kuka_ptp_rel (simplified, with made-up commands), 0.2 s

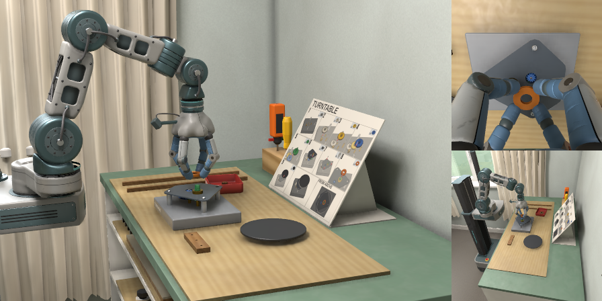R joints 77 -82 11 109 -1 60 -39, 447 -132 129, 0 1 -100, 71 70 0, 33, tips 0 -26 157, 26 0 157, 0 26 157, -27 0 157. Torso joints 582. Base. Camera -41 -1891 578, 30 93 -21, 95 -32 -2

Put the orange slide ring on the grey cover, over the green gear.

PTP_REL {A1 1.10, A2 1.70, A3 0.52, A4 0.24, A5 -0.01, A6 -0.80, A7 -2.80}
GRIP(18.7)
